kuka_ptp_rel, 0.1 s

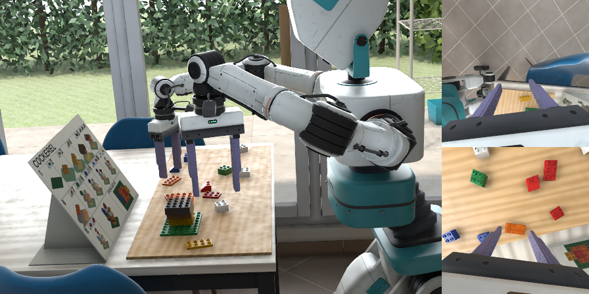R joints 101 41 -105 65 -79 87 -131, 577 -337 51, 0 0 -100, 46 89 0, 76. L joints 126 53 -100 99 -66 105 -34, 424 280 220, 0 0 -100, 99 16 0, 76. Torso joints 227. Base. Camera 387 1606 733, 1 -95 -30, -100 1 -7

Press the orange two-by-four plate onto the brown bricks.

R: PTP_REL {A1 -0.89, A2 0.02, A3 -0.11, A4 -0.05, A5 -0.30, A6 -0.91, A7 -0.06}
L: PTP_REL {A1 0.07, A2 0.07, A3 0.04, A4 0.10, A5 0.06, A6 0.07, A7 0.05}
